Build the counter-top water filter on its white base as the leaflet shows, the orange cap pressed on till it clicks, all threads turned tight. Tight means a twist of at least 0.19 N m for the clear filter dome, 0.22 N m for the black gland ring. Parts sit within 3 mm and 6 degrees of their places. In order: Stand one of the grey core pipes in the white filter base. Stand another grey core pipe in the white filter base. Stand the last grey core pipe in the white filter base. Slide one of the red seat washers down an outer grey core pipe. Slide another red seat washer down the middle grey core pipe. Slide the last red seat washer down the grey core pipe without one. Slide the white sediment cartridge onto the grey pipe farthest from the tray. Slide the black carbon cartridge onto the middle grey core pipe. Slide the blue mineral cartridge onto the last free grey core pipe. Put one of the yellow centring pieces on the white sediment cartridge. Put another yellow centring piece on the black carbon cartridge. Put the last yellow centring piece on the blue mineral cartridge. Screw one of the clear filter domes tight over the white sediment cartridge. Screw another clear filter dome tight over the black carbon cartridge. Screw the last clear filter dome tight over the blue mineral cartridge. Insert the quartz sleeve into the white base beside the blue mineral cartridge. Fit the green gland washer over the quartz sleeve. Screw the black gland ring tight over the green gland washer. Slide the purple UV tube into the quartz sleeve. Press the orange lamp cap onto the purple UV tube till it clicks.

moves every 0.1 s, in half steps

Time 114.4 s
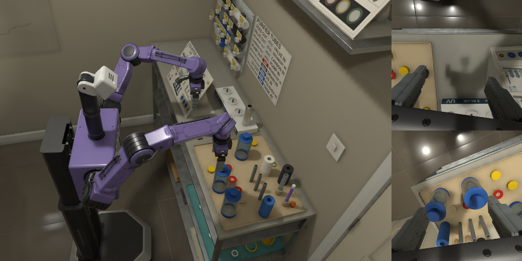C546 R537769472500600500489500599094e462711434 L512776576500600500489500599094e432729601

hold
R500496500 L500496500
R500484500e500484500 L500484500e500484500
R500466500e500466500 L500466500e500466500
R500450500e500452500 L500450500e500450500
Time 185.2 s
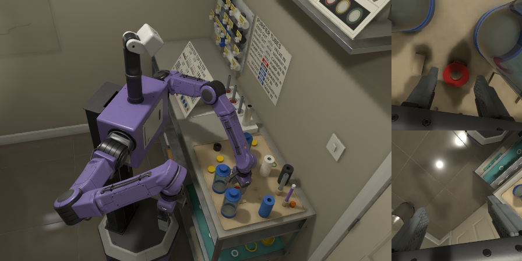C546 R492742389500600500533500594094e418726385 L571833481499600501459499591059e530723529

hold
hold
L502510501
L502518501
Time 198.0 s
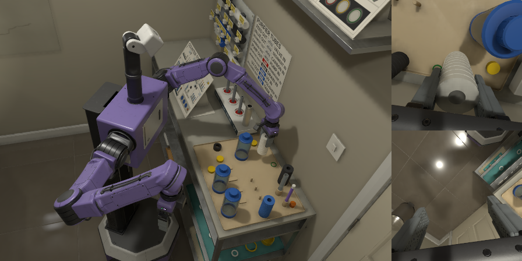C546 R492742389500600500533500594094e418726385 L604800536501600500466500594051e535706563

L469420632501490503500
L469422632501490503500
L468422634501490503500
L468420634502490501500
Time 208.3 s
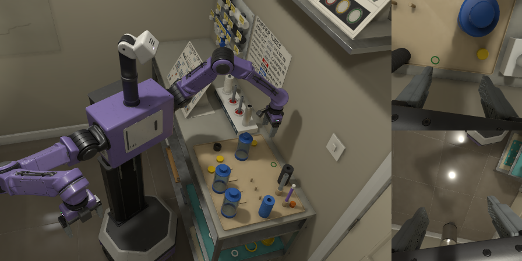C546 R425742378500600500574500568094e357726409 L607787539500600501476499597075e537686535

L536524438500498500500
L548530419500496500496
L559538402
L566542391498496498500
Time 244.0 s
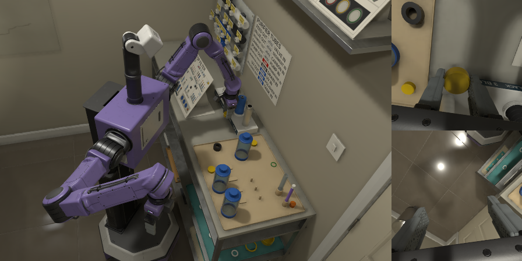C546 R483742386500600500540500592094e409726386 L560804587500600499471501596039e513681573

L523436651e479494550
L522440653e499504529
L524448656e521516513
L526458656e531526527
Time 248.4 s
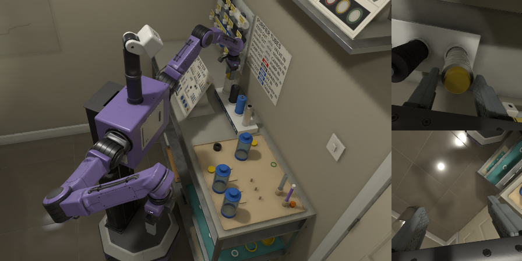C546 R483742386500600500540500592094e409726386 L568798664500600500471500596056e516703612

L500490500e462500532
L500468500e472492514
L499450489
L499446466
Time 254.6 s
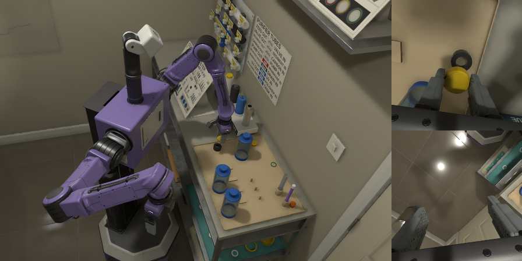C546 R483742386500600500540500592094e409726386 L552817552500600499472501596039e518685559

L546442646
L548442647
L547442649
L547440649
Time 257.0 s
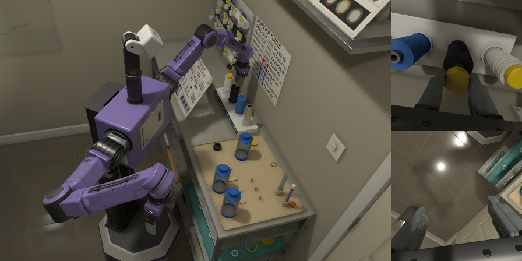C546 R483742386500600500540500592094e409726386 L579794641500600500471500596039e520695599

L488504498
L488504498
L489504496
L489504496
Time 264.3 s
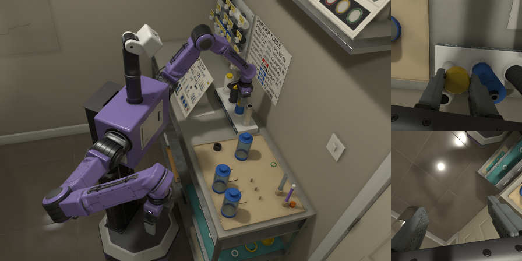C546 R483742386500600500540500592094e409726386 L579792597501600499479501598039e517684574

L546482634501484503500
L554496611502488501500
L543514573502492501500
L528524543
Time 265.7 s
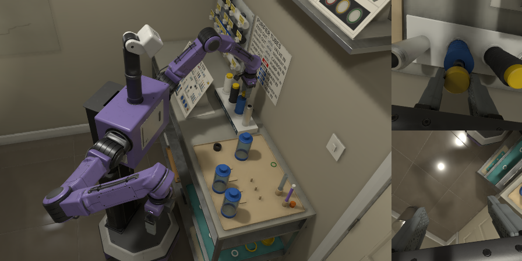C546 R483742386500600500540500592094e409726386 L587794617500600500471500596039e524692585

L487504496
L489504496
L489504496
L489504496
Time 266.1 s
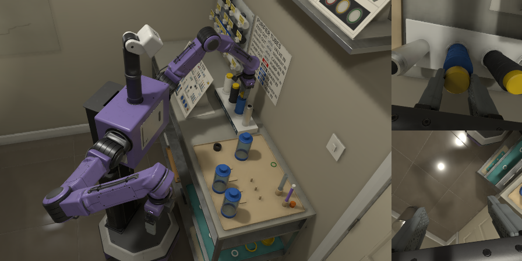C546 R483742386500600500540500592094e409726386 L585795616500600500471500596039e523691585

L492506497
L494506498
L497508501
L500506500
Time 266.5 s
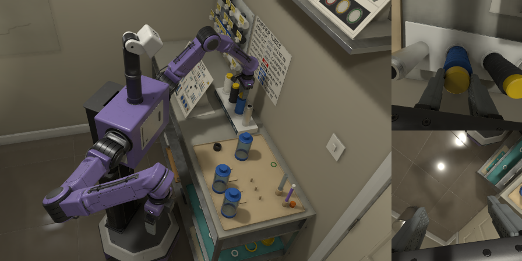C546 R483742386500600500540500592094e409726386 L583796616500600500471500596039e523691585

L500508500
L500508500
L500510500
L500510500500500500517
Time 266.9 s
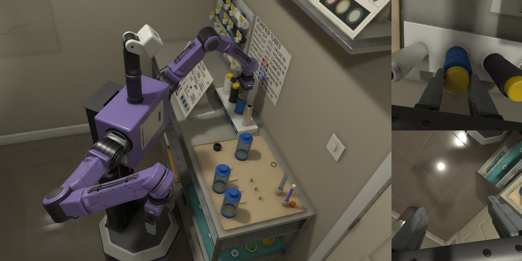C546 R483742386500600500540500592094e409726386 L583797616500600500471500596039e524692585

hold
hold
hold
hold
hold
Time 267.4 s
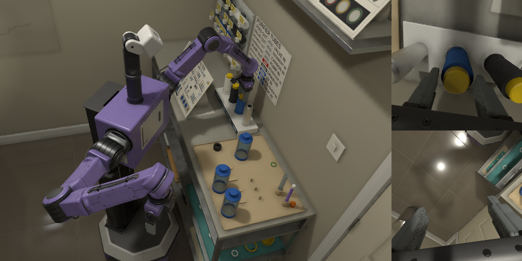C546 R483742386500600500540500592094e409726386 L583799616500600500471500596056e524692585

L500474500
L499450496
L497436478500498500500
L491444451500496500500
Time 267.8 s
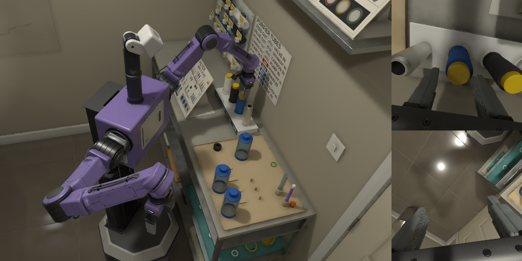C546 R483742386500600500540500592094e409726386 L583792615500600500471500596056e521689584

L486464411500492500500
L481484375500488500500
L478498353499486502500
L476502344499486502500
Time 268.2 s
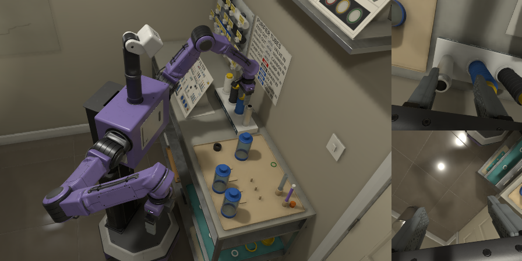C546 R483742386500600500540500592094e409726386 L580787591500600500464500593056e516683571

L476502340499486502500
L474502339500486500500
L474502339498486499500
L474504339497486501500
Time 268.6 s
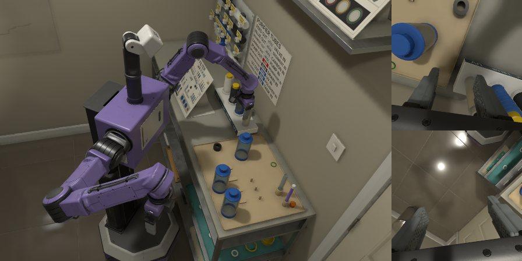C546 R483742386500600500540500592094e409726386 L575787562501600501456500590056e510681554

L474504337497484501500
L474504337497484501500
L474504337497486501500e474510445
L474502337497486501500e488506473
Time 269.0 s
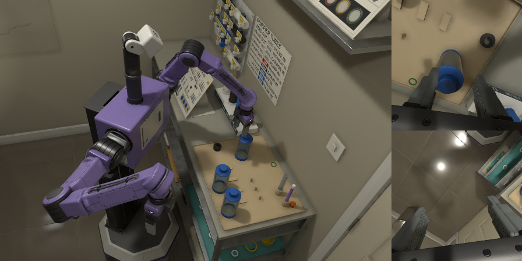C546 R483742386500600500540500592094e409726386 L570788533500600501447500585056e504682540

L476502338498486499500e503506491
L476502338498486499500e516510495
L476502338498486499500e527518490
L475502336497486501500e535526484
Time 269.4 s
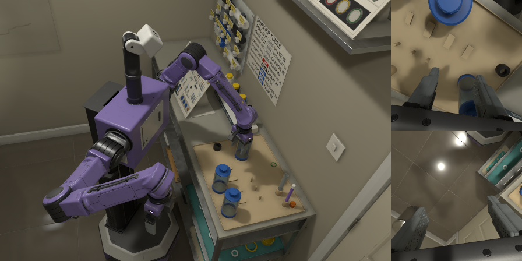C546 R483742386500600500540500592094e409726386 L566789504500600501440499580056e505684537

L475500336497484501500e542536476
L475500336498484499500e548546470
L476500338498486499500e551556462
L478502341498486499500e551568456
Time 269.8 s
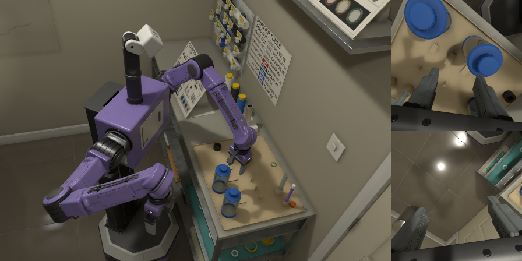C546 R483742386500600500540500592094e409726386 L561789474500600501433499574056e513692532

L481506356496486499500e547576455
L484512379496488499500e539576458
L490520416496492499500e532566468
L496526450e525550481
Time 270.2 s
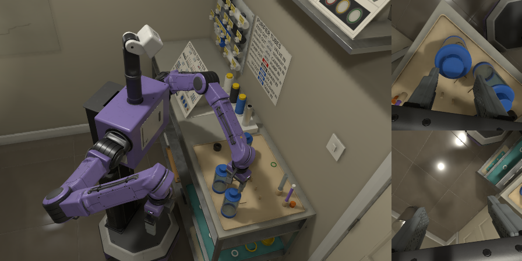C546 R483742386500600500540500592094e409726386 L558791455500600501428499570056e520706524

L499520478498498499500e517528493
hold
hold
hold
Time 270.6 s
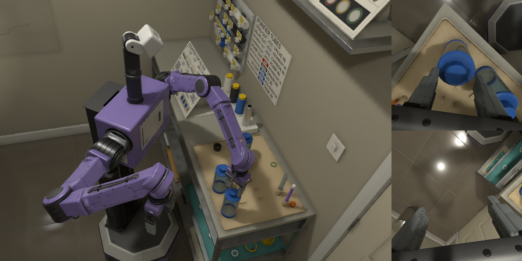C546 R483742386500600500540500592094e409726386 L558794453500600500428500569056e523709523

hold
L502516501
L504530501
L502538501
L502534501e511518499
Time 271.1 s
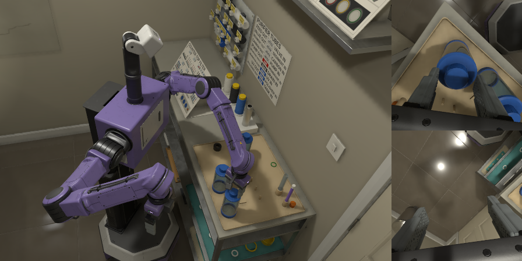C546 R483742386500600500540500592094e409726386 L559798453500600500428500569056e523711522

L500522500
hold
hold
L500498500500500500460
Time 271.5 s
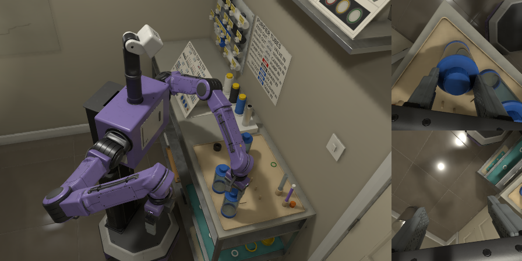C546 R483742386500600500540500592094e409726386 L559801453500600500428500569056e524713522

L500500500500500500460
L500500500500500500461
hold
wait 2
L503478505500498500500
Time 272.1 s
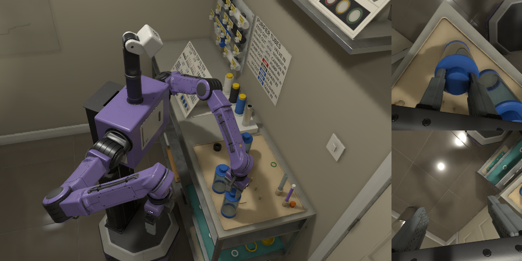C546 R483742386500600500540500592094e409726386 L558800453500600500428500569037e524713522

L504452512500496500500
L512420527500492500500
L513400542500488500500
L519380555500484500500e492434556
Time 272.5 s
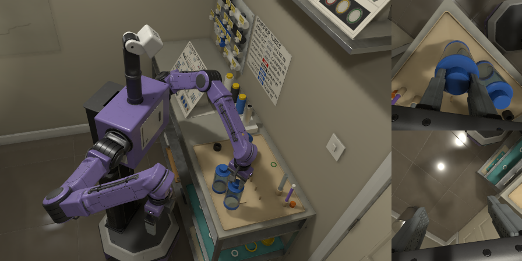C546 R483742386500600500540500592094e409726386 L561786458500600500424500565037e523705527

L523370563500482500500e491436564
L528370573500480500500
L533378583500478500500
L540396602502472501500
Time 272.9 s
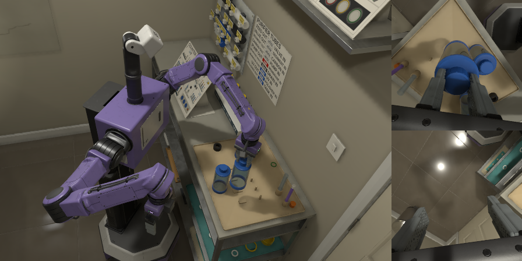C546 R483742386500600500540500592094e409726386 L566763471501600499416501554037e521694539

L545418616501468503500
L551444631501462503500e494464587
L557464639500460500500e498472588
L557478644500460500500e497480585
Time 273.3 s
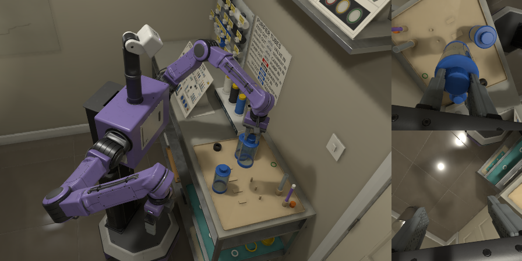C546 R483742386500600500540500592094e409726386 L575754494500600499406500533037e519686554

L557482644502460501500e495486578
L552484634502462501500e496492568
L548488622502466501500e497496558
L538494599502472501500e497498546
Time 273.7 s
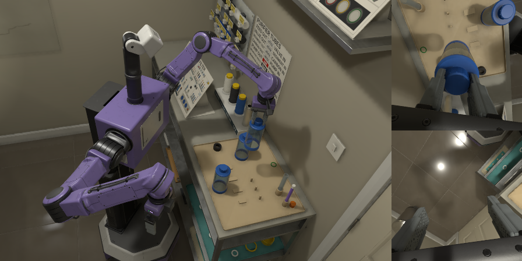C546 R483742386500600500540500592094e409726386 L584751518500600500401500511037e518684567

L530498575502478501500e499500534
L517500544e498500518
hold
hold
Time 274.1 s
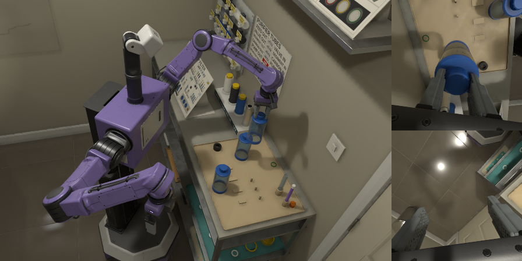C546 R483742386500600500540500592094e409726386 L587751526499600500400499504037e518685572

hold
hold
B500500501
B500500509
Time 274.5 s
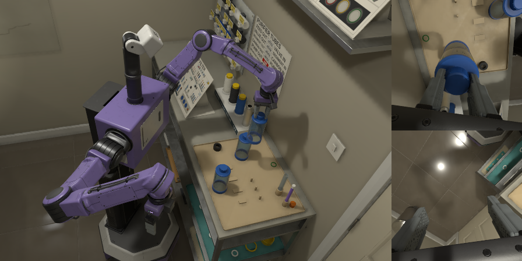C546 R483742386500600500539500592094e409726386 L587751526500600500400500504037e518684571

B500500523
R501500503 L501500503 B500500540
B500500554
R504498506 L501502507498498499500 B500500564
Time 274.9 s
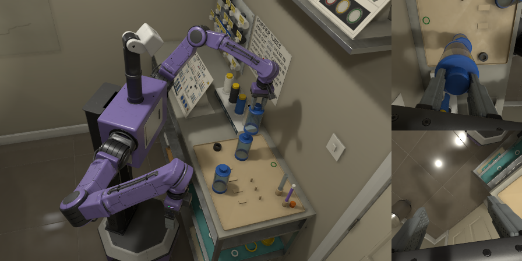C546 R500742393500600500527500596094e422726384 L585751545499600501400500491037e512685580

L499500506 B500500569
B500500571
B500500568
B500500561
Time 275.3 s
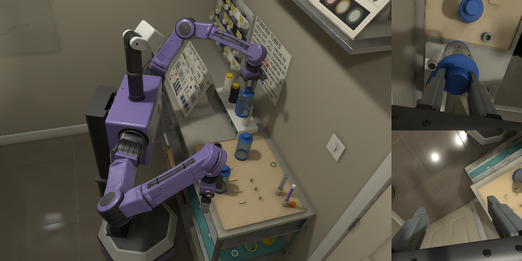C546 R524742409500600500507500600094e450725384 L576751575500600500404500470037e498684594

B500500549
B500500535
L500498497 B500500518
R497500494
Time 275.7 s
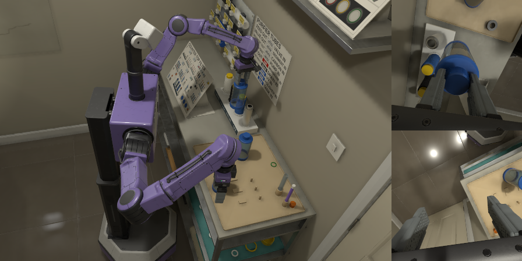C546 R533742417500600500499500600094e465725387 L571752587500600500408500462037e489684601

L501498493501502501500
L500498494
hold
hold
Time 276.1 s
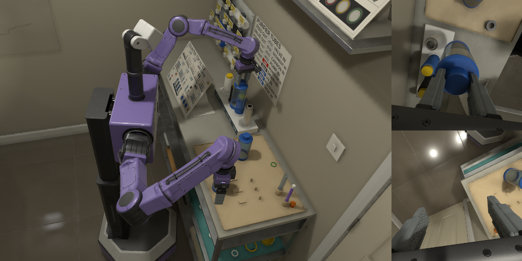C546 R533742416500600500499500600094e464726386 L571751586499600500407500463037e489684600

L500500506
L498498523500494500500
L498498544500488500500
L496498575500480500500
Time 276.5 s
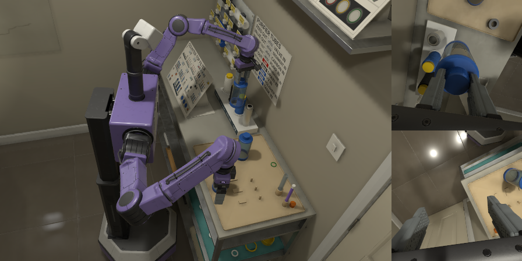C546 R533742416500600500499500600094e464726386 L571751591499600500409500459037e489685601

L496498602500474500500e489508536
L494498625500468500500e491512543
L495498639500464500500e492516544
L495498645500462500500e498520541
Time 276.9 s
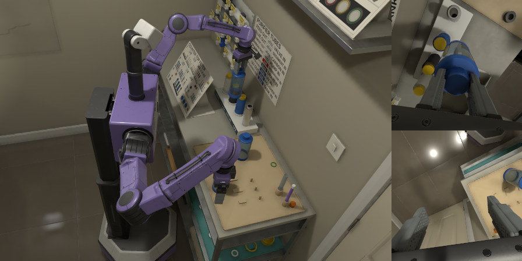C546 R532742417500600500499500600094e464726386 L570751614499600499419499441037e487687608

L495498645501462499500e502524540
L495498645503462500500e509530538
L495498645503462500500e516534536
L494498643501462501500e524542536
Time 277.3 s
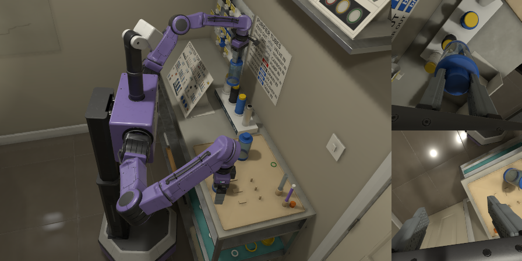C546 R532742416500600500499500600094e464726386 L569751637499600500433499426037e489692615

L495500639500464500500
L495506621501468499500
L496510599501474499500
L499518567503482500500
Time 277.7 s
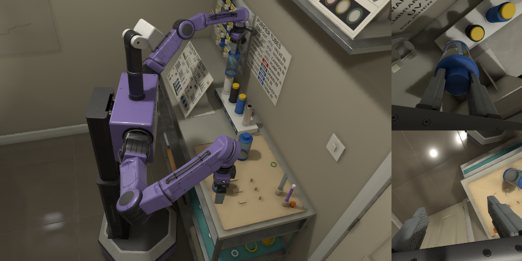C546 R533742417500600500499500600094e464726386 L568752661500600499452499412037e494701621

L499522537503490500500
L501518514
hold
hold
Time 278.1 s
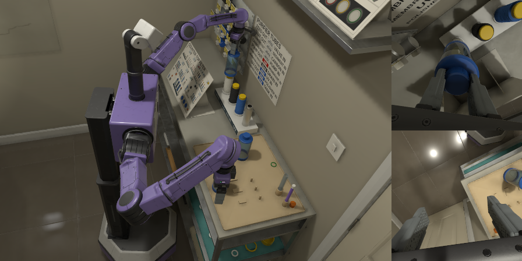C546 R533742416500600500499500600094e464726386 L568755665500600500454500411037e496704622

hold
L499516499
L499538499
L499562499
L499578499
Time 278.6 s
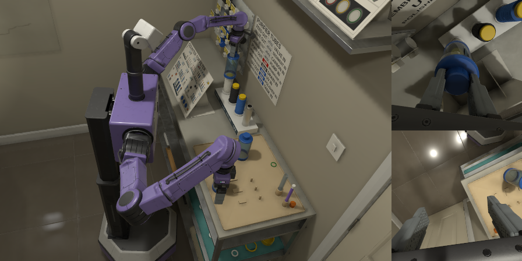C546 R532742416500600500499500600094e464726386 L568761664500600500454500411037e495704623

L499590499e499516516
L499594499
L500588500
L500576500
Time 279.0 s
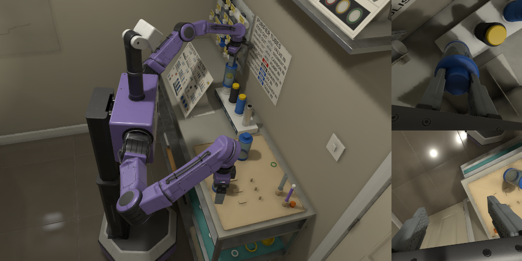C546 R533742416500600500499500600094e464726386 L568778664500600500454500411037e495707625

L499558499
L499540499
L499524499
L499514499
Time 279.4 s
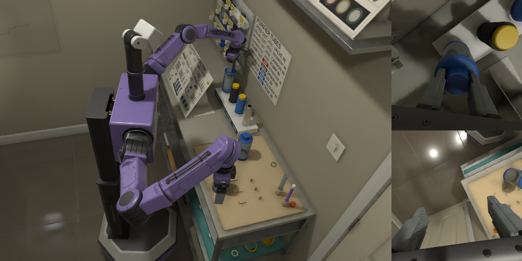C546 R533742416500600500499500600094e464726386 L568786664500600500454500411037e497709626

L500508500
L500506500
L500506500
L500508500
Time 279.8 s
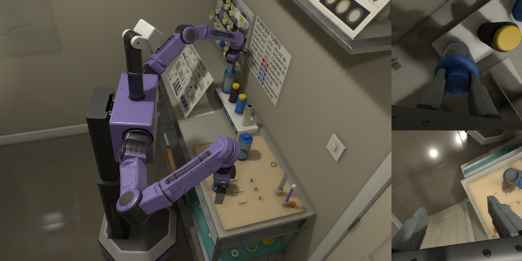C546 R533742416500600500499500600094e464726386 L568788664500600500454500411037e497710626

hold
hold
hold
L500500500500530500500
